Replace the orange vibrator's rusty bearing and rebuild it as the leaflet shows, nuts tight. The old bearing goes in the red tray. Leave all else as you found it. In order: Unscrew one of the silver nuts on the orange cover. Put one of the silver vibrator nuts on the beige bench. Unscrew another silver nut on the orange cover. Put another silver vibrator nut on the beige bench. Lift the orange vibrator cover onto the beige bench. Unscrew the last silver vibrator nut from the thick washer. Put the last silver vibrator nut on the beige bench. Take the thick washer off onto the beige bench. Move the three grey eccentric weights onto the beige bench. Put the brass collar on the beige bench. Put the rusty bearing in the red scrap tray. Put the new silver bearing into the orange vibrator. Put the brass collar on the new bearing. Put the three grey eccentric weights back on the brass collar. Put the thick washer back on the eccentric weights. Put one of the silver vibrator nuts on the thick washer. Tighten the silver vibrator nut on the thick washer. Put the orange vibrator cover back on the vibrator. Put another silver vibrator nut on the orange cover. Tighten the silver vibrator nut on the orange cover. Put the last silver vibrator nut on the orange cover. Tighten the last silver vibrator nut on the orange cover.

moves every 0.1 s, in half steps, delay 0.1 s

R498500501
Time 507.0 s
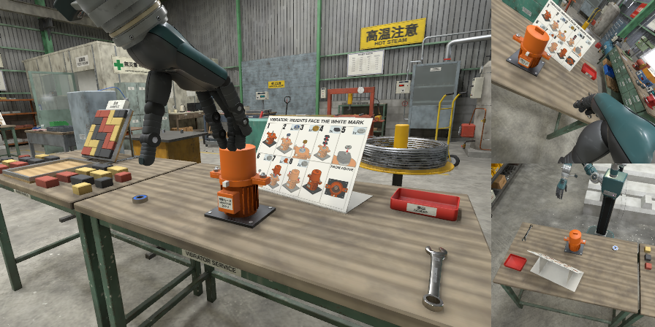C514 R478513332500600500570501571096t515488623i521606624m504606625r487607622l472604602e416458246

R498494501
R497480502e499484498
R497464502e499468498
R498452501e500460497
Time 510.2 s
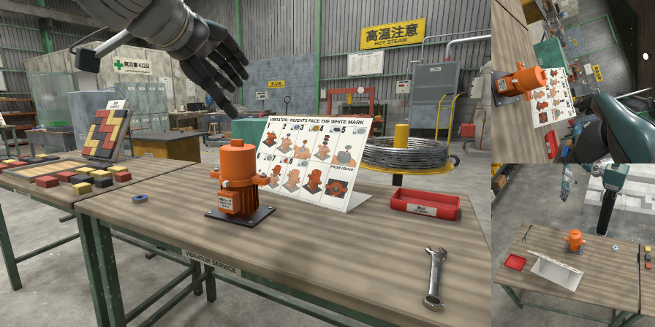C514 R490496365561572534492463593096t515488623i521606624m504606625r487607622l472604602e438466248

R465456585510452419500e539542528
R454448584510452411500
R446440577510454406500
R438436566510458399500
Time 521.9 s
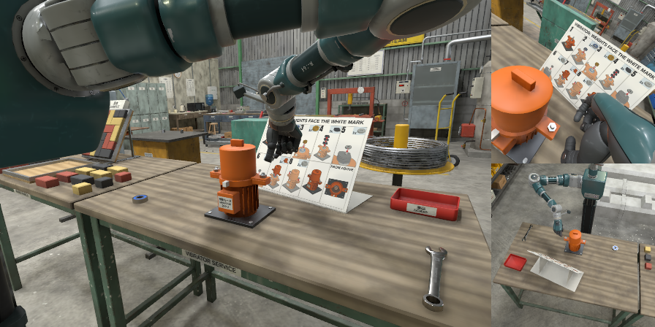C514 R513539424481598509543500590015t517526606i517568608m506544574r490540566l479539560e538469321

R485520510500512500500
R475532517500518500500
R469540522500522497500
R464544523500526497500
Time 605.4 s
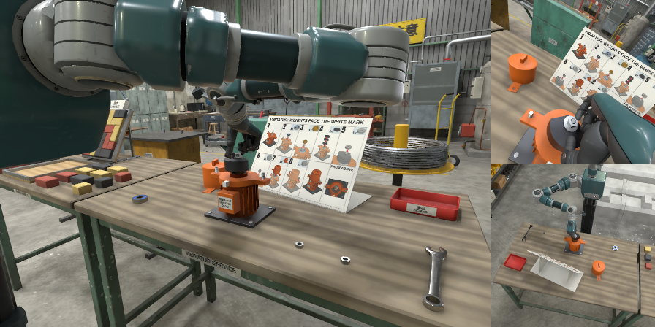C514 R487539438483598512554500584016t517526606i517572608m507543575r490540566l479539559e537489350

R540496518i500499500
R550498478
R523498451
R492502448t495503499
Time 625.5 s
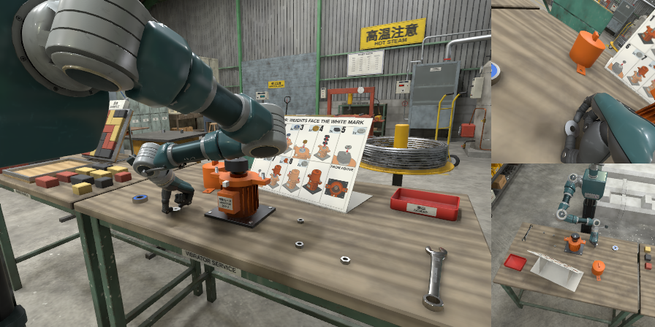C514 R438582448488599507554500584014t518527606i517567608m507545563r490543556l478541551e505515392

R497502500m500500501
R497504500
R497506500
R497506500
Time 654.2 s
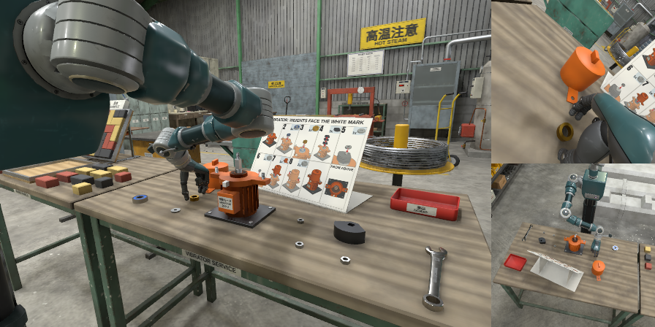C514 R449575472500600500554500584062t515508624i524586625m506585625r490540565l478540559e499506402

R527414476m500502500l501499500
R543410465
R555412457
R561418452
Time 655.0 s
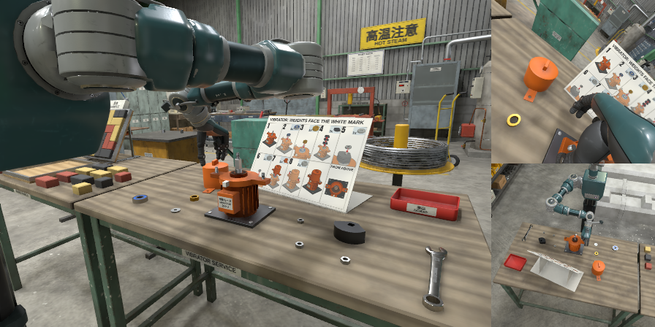C514 R470541456500600501554499584069t515504624i524589625m507589625r490540566l479539559e522486386

R569436445e552466414
R567444446
R558462454
R542486463
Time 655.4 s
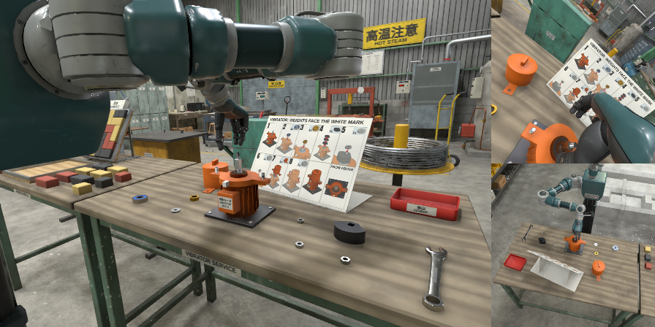C514 R485529444500600501555500584069t515504624i524589625m507589625r490540566l479539559e533479368

R524504479
R508518493500498500500
R499516498
hold
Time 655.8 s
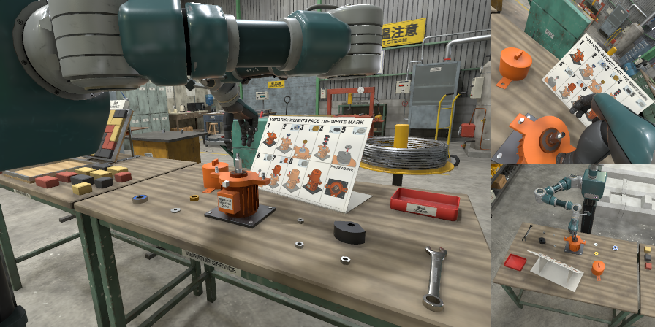C514 R490530440500600500554500584069t515504624i524589625m507589625r490540566l479539559e536479360

hold
hold
R497506500
R497514500
R497528500
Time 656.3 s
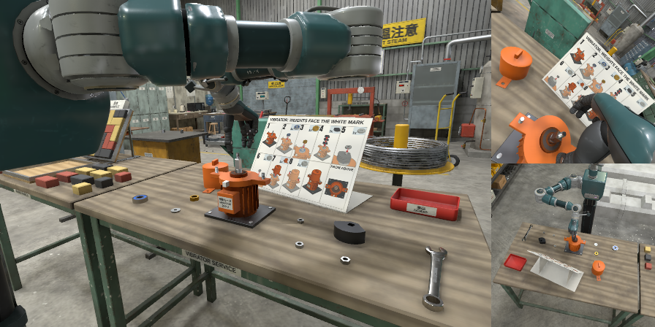C514 R490531440500600500554500584069t515504624i524589625m507589625r490540566l479539559e536480359

R497540500
R497550500499500498500
R496554498
R496552498
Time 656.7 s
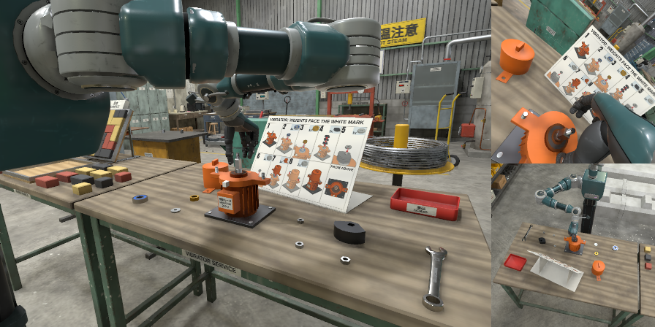C514 R490540440500600500554500584069t515504624i524589625m507589625r490540566l479539559e536484360

R497546500
R499534498
R497520500
R497508500
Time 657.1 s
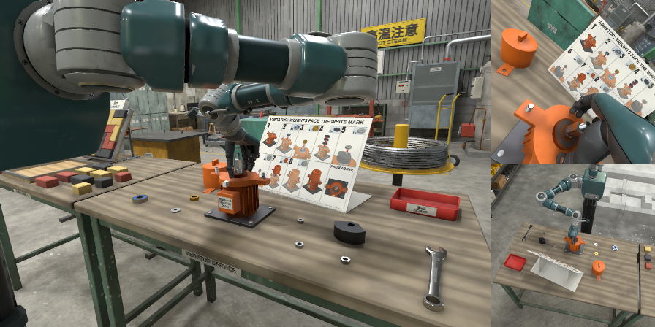C514 R490549440500600500554500584069t515504624i524589625m507589625r490540566l479539559e535489360

hold
hold
Rt500504500i500496500m500497500
R496502498t500506500i500494500m500495500
Ri500494500
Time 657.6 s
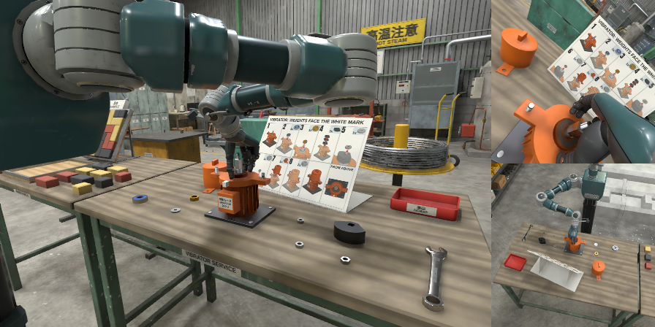C514 R490549440500600500554500584067t515505624i524586625m506588625r490540566l479539559e535489360

Rt500506500i500494500m500495500
Rt500505500i500494500m500495500
Rt500505500
Rt500505500i500495500m500496500
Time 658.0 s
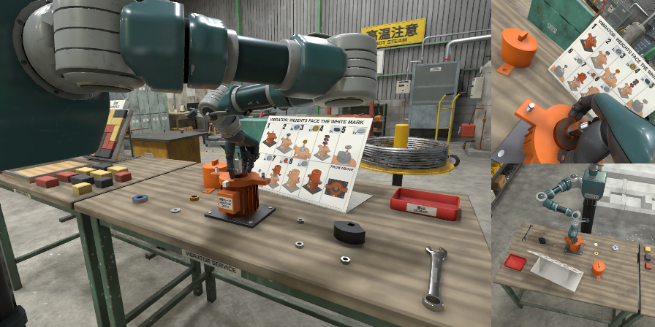C514 R490549440500600500554500584056t515510624i524579625m506581625r490540566l479539559e535489360

Rt500505500i500495500m500496500
Rt500501500i500495500m500496500
Ri500495500m500496500
Ri500495500m500496500
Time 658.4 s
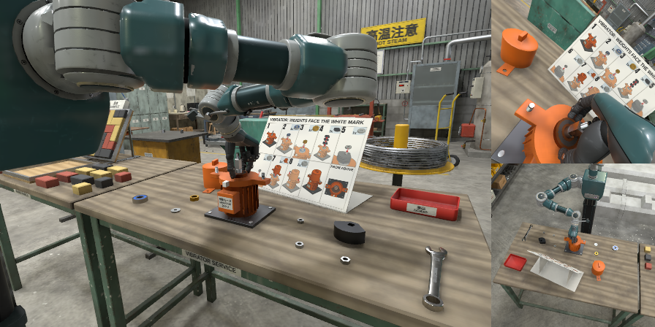C514 R490549440500600500554500584049t515511624i524575625m506576625r490540566l479539559e535489360

Rm500496500
Ri499495500m500496500
Ri499500500m500496500
Rt501502500i499499500m500501500
Rt501511499i499495499m500498499r500500499
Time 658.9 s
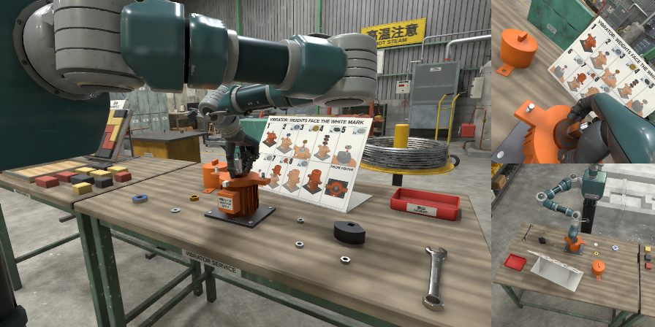C514 R490549440500600500554500584047t514510624i524573625m506572625r490540566l479539559e535489360

Rt501519498i499491498m500494498r500500497l500500498
Rt502524496i499488497m500490497l501500497
Rt501522497r500500497
R497498500t501523496i499487497m500489497r500500497l501501497
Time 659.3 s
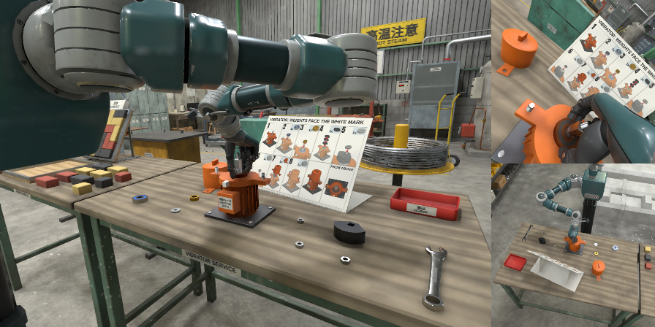C514 R490549440500600500554500584044t515513624i524573625m506572625r490540563l479539557e535489360

R497492500i499487498r500500497
R497480500r500500497l500500498
R496466498m499490497r500500497l500500498
R496454498
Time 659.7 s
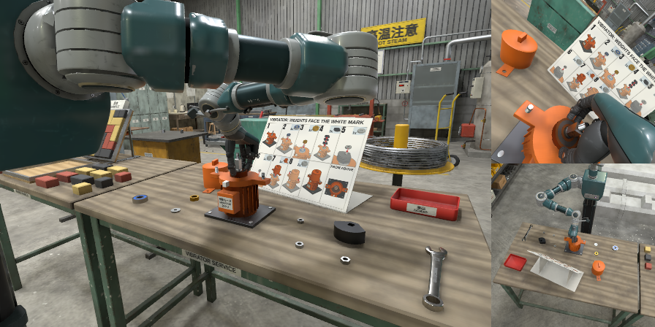C514 R490547440500600500554500584044t514513624i525572626m507571625r490540560l479539554e535488360

R497446500
R497442500r500501498l500501499
R497444500
R497452497
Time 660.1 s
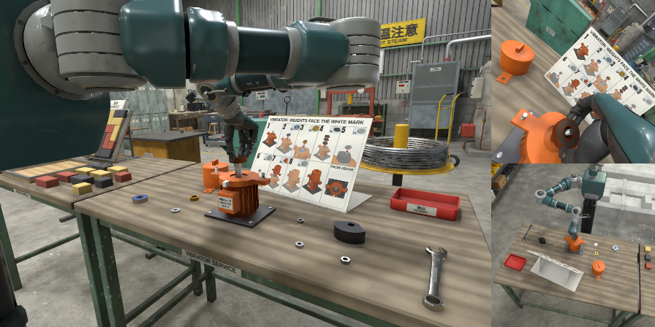C514 R490536440500600500554500584043t514513624i525572626m506571625r491540558l479540552e536483360

R497462500t502523497r499501499l500501499
R497474500
R497484500
R497492500i498488497r500502499
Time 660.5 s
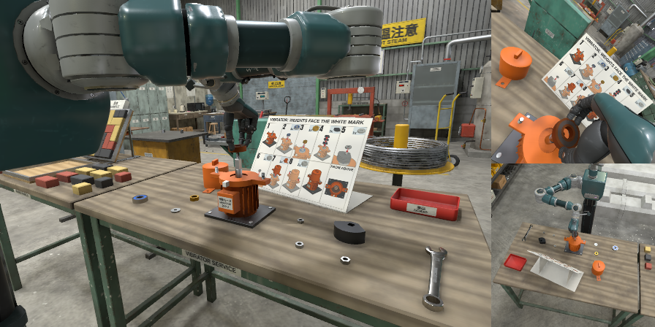C514 R490529440500600500554500584043t514513624i525572626m506571625r490541557l478541551e536479360

hold
hold
hold
R496492498
R496484498
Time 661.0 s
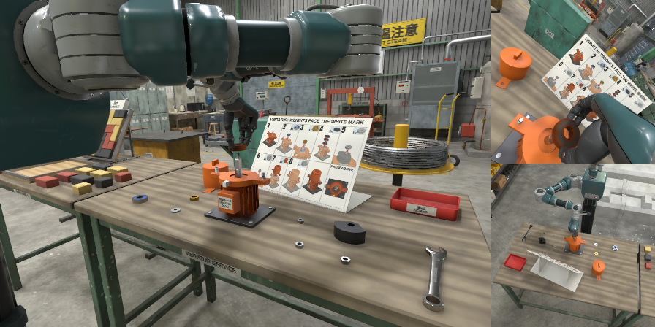C514 R490528440500600500554500584044t514513624i524572626m506571625r490543556l478541551e536479360

R497472500
R497466500
R497468500
R496478498
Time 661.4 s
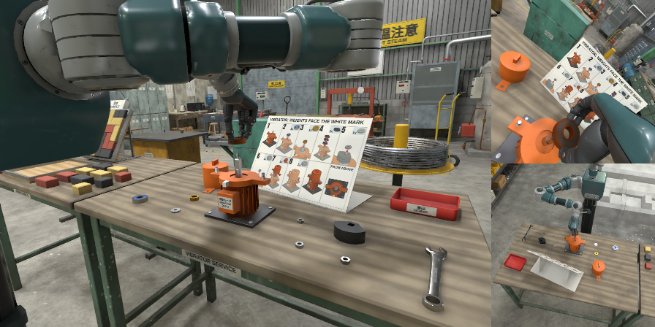C514 R490523440500600500554500584044t514513624i524572626m506571625r490543556l478541551e536476360

hold
R497496500
R497498500
hold
B501499500
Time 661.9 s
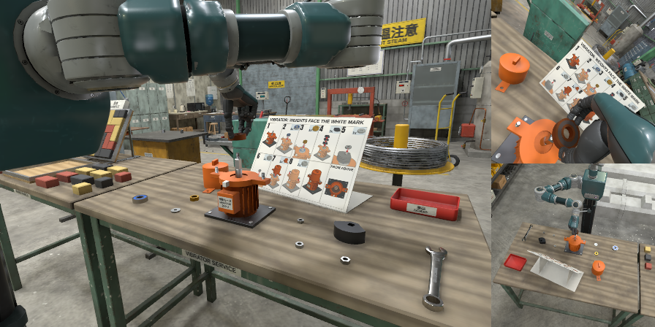C514 R490521440500600500554500584044t514513624i524572626m506571625r490543556l478541551e536475360

B506493501
B517482504
B527470506
B533463507
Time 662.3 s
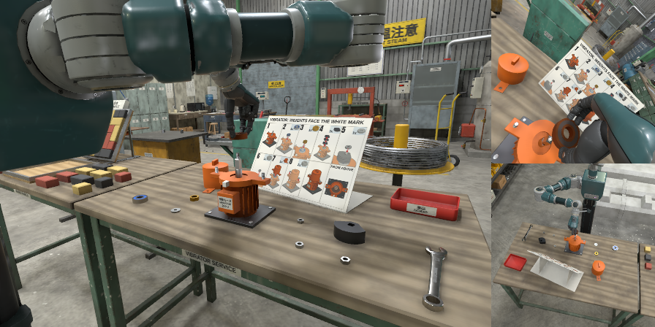C514 R493520441501600500553500585044t514513624i524572626m506571625r490543556l478541551e540475361

B533463506
B527470505
B516482503
hold
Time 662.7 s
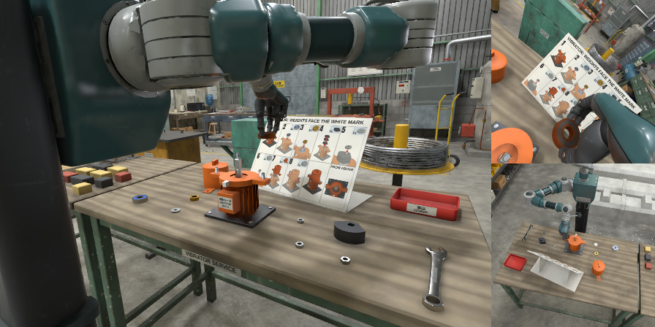C514 R514522446500600500552501585044t514513624i524572626m506571625r490543556l478541551e559475366

hold
hold
hold
hold
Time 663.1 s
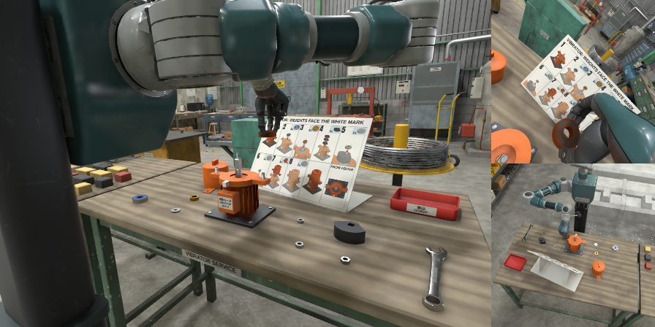C514 R512520446501600500551500586044t514513624i524572626m506571625r490543556l478541551e560475367

hold
hold
hold
R506500495
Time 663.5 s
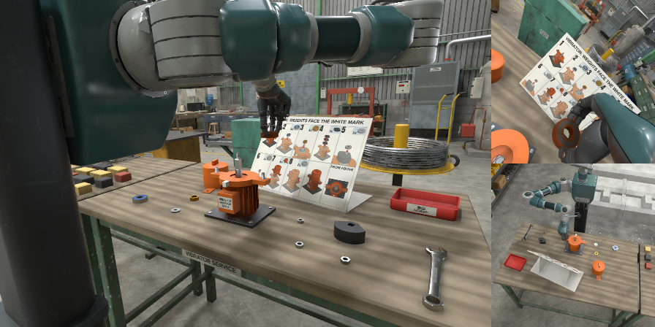C514 R514521446500600500552500586044t514513624i524572626m506571625r490543556l478541551e561475366

R521506491500502500500
R543514480500504500500
R561518473500506500500
R578522466500508500500
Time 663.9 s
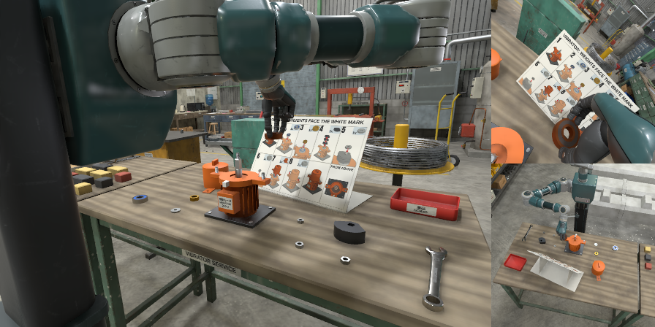C514 R518523444500600500553500585044t514513624i524572626m506571625r490543556l478541551e562476361

R589526463500510500500
R593528462500512500500
R593528464500512497500
R594528466500514497500
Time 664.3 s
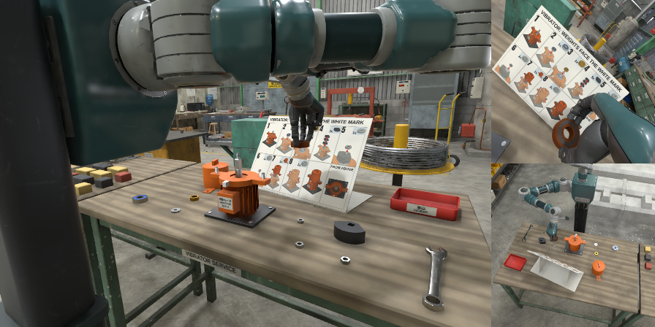C514 R537528436500600500559501581044t514513624i524572626m506571625r490543556l478541551e565480344

R595528470500514500500
R596528475500516500500
R598526481502516499500
R598528486502516499500e498498476
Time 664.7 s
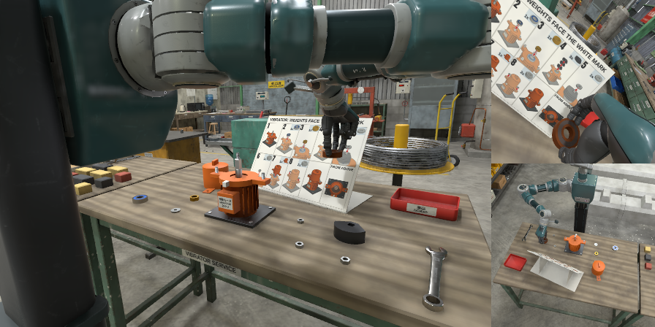C514 R558535430500600499567501574044t514513624i524572626m506571625r490543556l478541551e565482331

R599528490500516500500e498498486
R600526498500516500500
R599528503500516500500
R597528510500514497500
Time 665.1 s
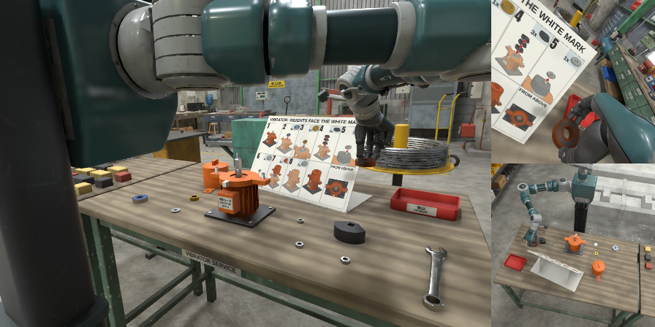C514 R580541428500600499575501566044t514513624i524572626m506571625r490543556l478541551e565483328

R598528515500514497500
R596526519502514499500
R596528521502512499500
R594530523500512497500
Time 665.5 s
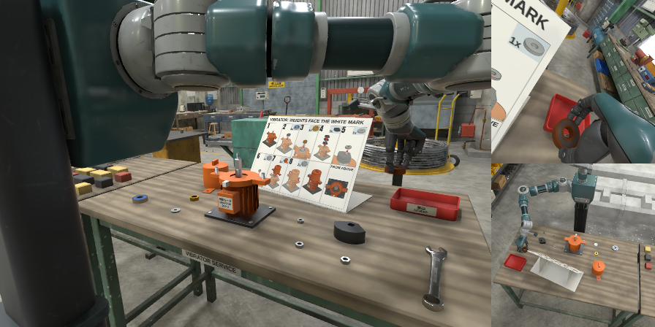C514 R602548430499600499582501558044t514513624i524572626m506571625r490543556l478541551e565485335

R592534522500512497500
R578538518502508499500
R562538516502506499500
R536532509
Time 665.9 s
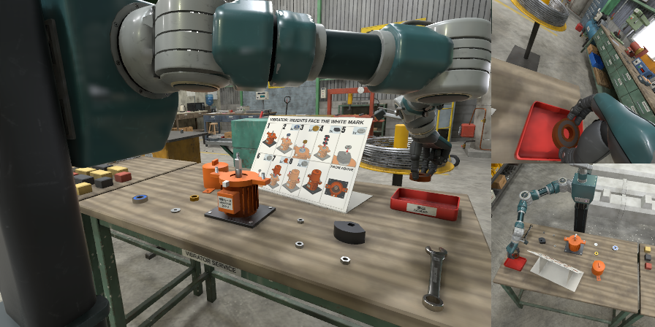C514 R622556435500600499586501551044t514513624i524572626m506571625r490543556l478541551e564489348

R515522506
R500512503
R496502501
hold
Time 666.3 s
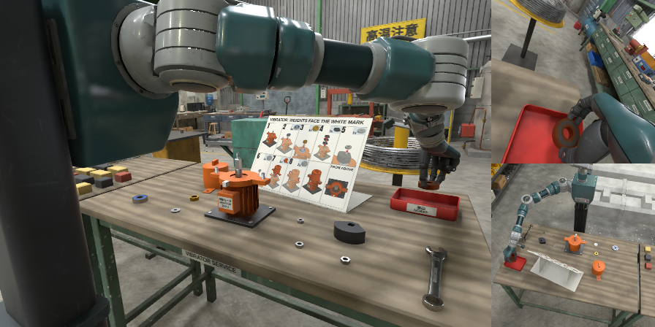C514 R627561436500600499586500550044t514513624i524572626m506571625r490543556l478541551e563492354

hold
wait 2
R494496499
hold
R494494499
